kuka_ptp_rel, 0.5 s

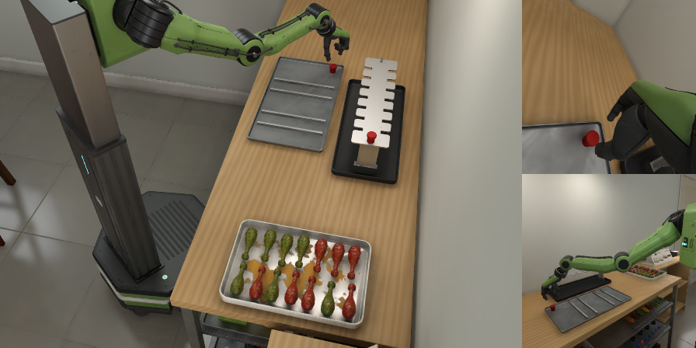R joints 52 3 45 -59 -3, 742 -200 80, 0 -7 -100, 100 0 0, 25, tips 15 19 125, 15 75 126, 7 44 74, -10 41 66. Torso joints 778. Base. Camera -443 -1282 1200, 41 53 -74, 78 -62 -1

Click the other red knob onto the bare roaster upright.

PTP_REL {A1 1.16, A2 -0.27, A3 -10.67, A4 9.53, A5 -0.21}
GRIP(25.1)
